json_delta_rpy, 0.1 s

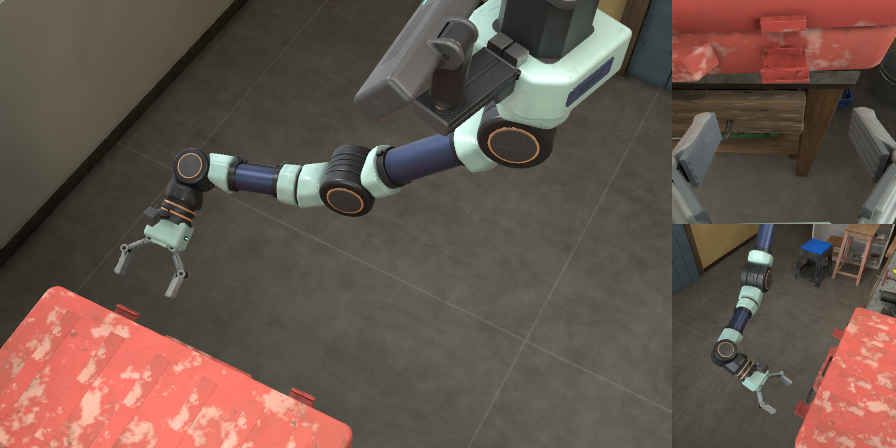R 459 -416 59, 83 28 -47, 32 -95 0, 96. Base. Camera 951 527 1667, -43 -40 -81, -71 70 2

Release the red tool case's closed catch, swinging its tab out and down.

{"arm": {"position": {"x": -11.0, "y": -3.7, "z": 4.7}}}
